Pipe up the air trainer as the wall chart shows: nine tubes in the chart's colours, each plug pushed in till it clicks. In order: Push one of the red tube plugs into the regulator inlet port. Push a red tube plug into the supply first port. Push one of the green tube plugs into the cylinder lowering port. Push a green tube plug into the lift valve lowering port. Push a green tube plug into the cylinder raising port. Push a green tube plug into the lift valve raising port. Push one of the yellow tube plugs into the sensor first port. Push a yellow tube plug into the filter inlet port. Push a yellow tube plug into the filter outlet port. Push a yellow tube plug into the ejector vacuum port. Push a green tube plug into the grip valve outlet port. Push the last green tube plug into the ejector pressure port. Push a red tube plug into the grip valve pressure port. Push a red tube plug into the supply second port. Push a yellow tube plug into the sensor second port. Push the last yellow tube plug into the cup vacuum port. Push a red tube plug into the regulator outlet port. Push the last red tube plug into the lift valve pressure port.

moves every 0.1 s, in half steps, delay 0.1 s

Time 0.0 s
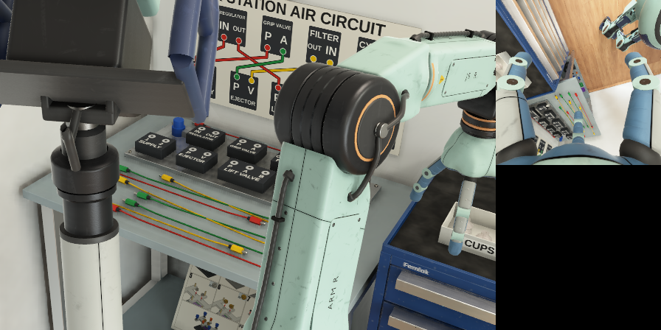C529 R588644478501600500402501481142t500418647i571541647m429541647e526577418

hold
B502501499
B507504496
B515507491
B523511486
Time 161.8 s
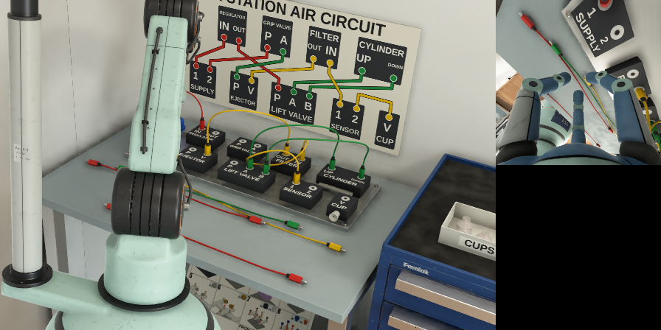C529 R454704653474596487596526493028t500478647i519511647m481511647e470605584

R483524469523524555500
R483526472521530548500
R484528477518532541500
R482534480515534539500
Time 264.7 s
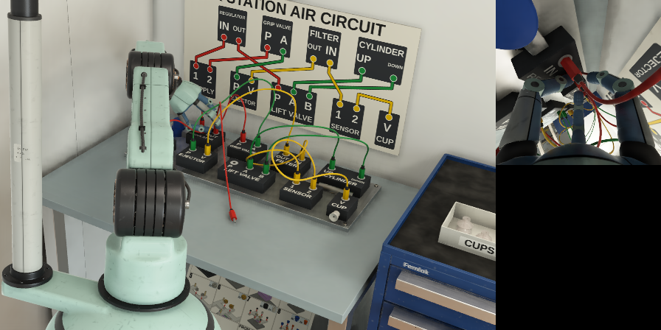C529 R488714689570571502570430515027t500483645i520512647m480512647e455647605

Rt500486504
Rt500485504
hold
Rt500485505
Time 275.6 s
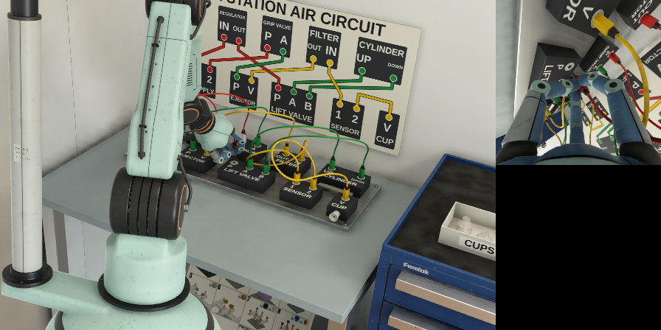C529 R502709646546571553535430563002t500494641i511501644m489501643e472591568

hold
hold
R501506503504506505500
R501512503508512510500
R501514503
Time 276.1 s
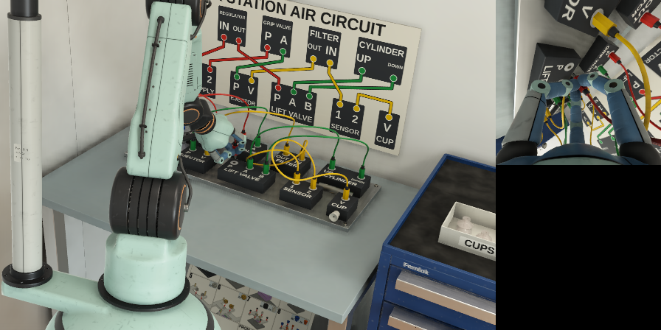C529 R502710647546571553537430561002t500494641i511501644m489501643e472592568

R502512501502502501500
R500512500
R500512500
hold
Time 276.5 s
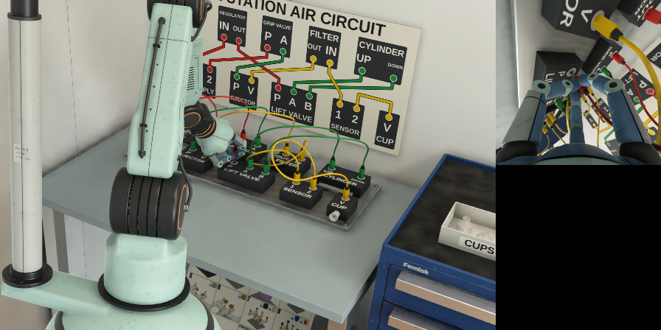C529 R502713647546571553541430558002t500494641i511501644m489501643e472593571

R500506500
hold
hold
R501500498
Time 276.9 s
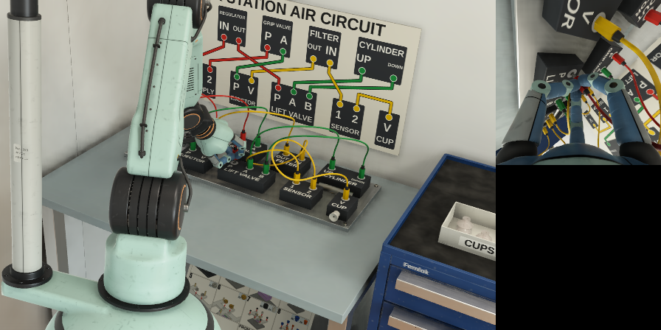C529 R502713647546571553541430558002t500495640i511502644m489501644e472594571

R501494498
R498494499
R497496498
R497502498
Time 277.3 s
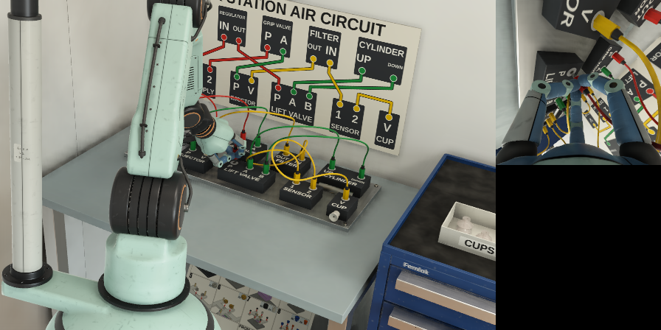C529 R502712647546571553541430558002t500495640i511501644m489501644e472593570

R498504499
R500508500
R500510500
hold
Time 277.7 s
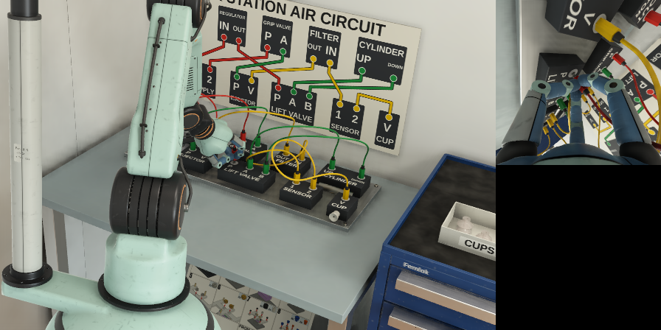C529 R502713646546571553541430558002t500495640i511501644m489501644e472593571

hold
hold
hold
R500508500
R500514500
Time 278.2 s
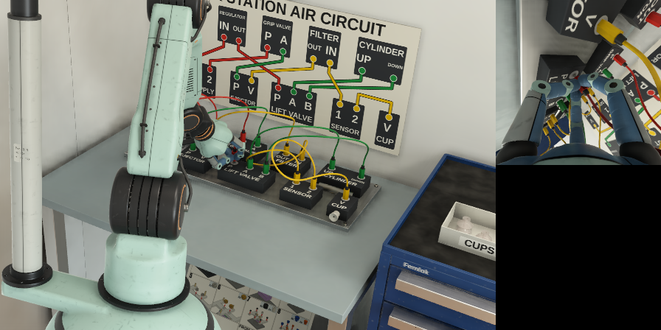C529 R502714646546571553541430558002t500495640i511502644m489501644e472594572

R498516499
R499518497t500509494
R499520497
R499520497
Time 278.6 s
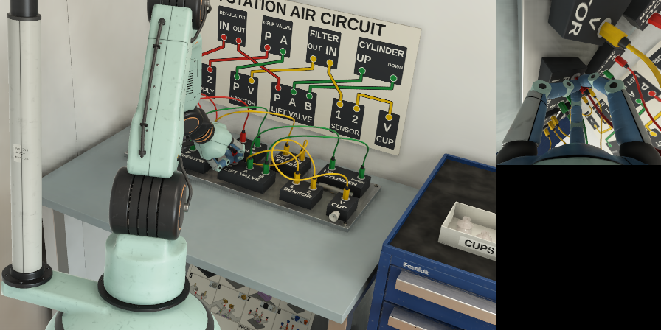C529 R502715646546570554541429557001t500497639i510503644m489502644e472595573

hold
R499512497
Rm526489481
hold
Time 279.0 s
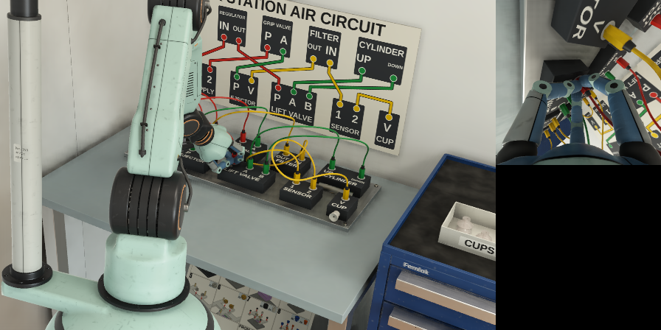C529 R501717647547570554541429557000t500498639i510504644m489502644e472596574

R499510497t500506496m525489481
R499504497t500501500i482492488m518493488
R499496497t500489505i496500498m504501498
R499492497t500482507i508507502m493508502
R499490497t500482507i509509503m491509503
Rt500488504i510510503m490511503
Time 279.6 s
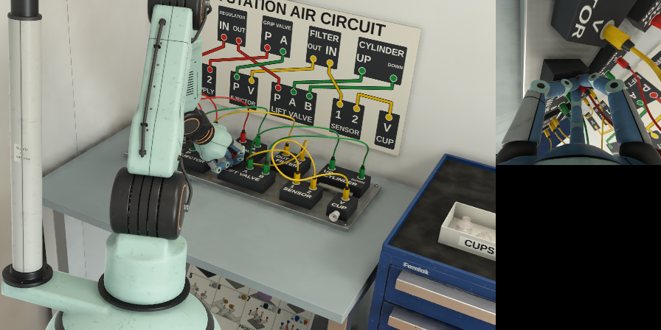C529 R501716646546571553541430558011t500487643i513506645m487505644e472594572

Rt500490503i506505502m494506502
Rt500490503i502501500m498502500
Rt500489504m501499500
R498502499t500488504i499499500
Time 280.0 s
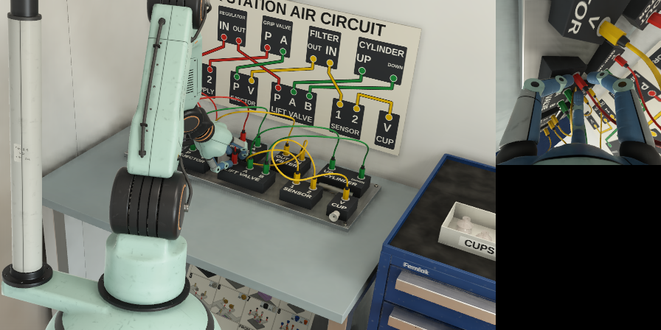C529 R502715646546571553541430558026t500483644i520512647m480512647e472594572

R493494493t500488504
R484482482t500487504
R470458465
R458436452t500488501i505503500m495503500
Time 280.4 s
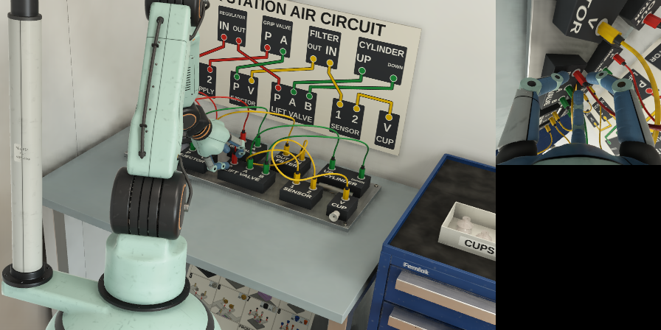C529 R498710642546571553541430558033t500471648i519512647m481511647e470590566

R452420443497502501500t500486499i516509500m484509500
R453414441495504504500t500478498i525514500m474514500
R464422446491504506500t500472498i532518500m468518500
R471428451488504507500t500465498i534520499m465520499
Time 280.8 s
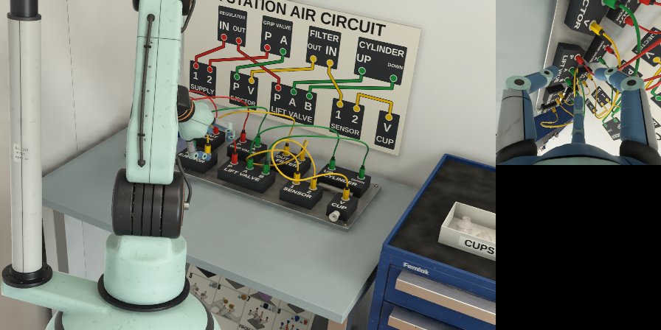C529 R489694631546573551543432559070t500454648i536521647m464521647e468581550

R478434458486504507500t500470500i527515500m473516500
R480438462483504510500t500480500i520511499m480512499
R483444464484502513500t500493500
R485450468484498513500t500497499
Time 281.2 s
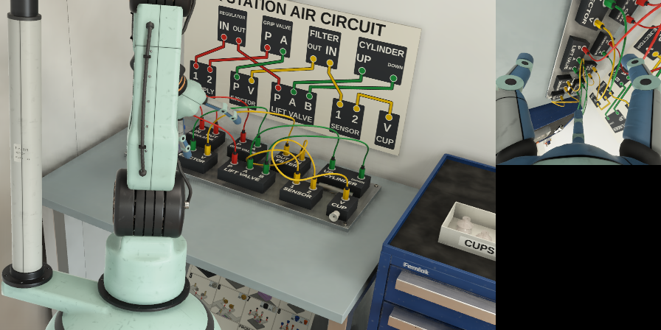C529 R485680621542580542549441564142t500419647i569540647m431540647e469576531

R488458475484496513500
R489466480485496512500t500499500
R492474487490498508500
R494484491494498505500
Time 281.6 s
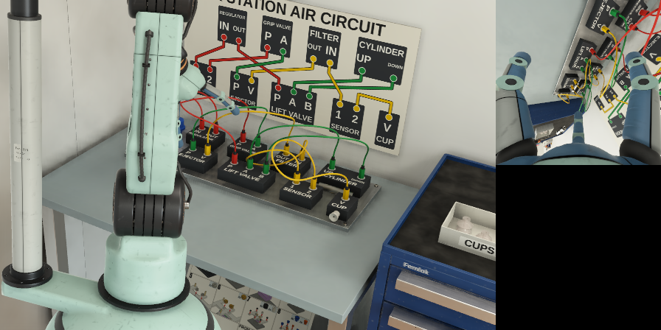C529 R482672615533588534552453572142t500418647i571541647m429541647e470574519

hold
R498498499499500502500
R500500500
hold
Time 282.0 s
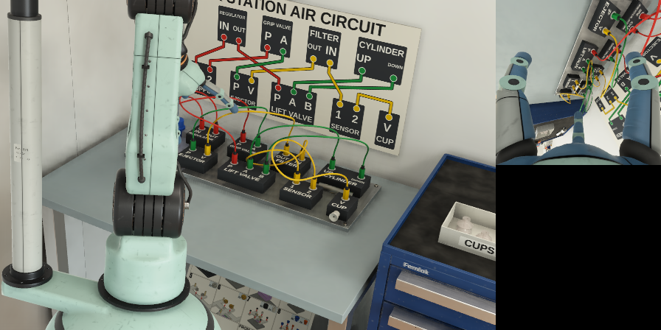C529 R481671615532589533552455573142t500418647i571541647m429541647e470574518

hold
hold
hold
hold
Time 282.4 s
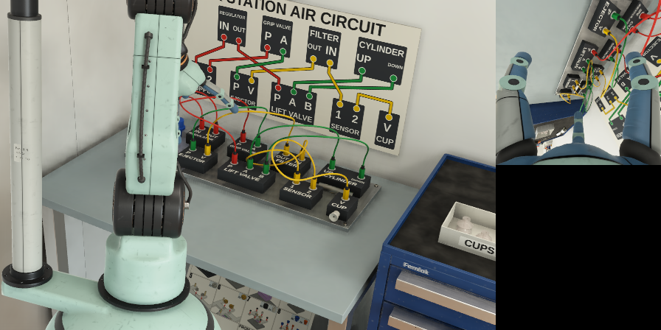C529 R481671615532589532552455573142t500418647i571541647m429541647e470574518

hold
hold
hold
hold
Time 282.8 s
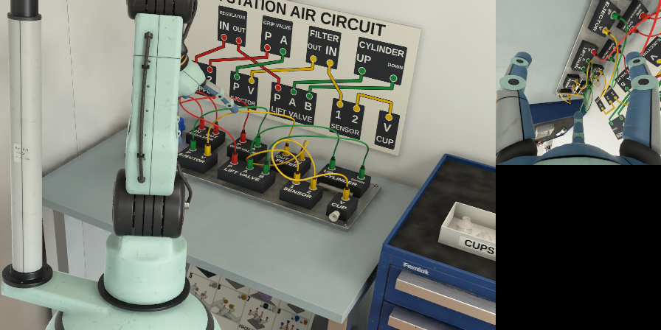C529 R481671615532589532552455573142t500418647i571541647m429541647e470574518

done
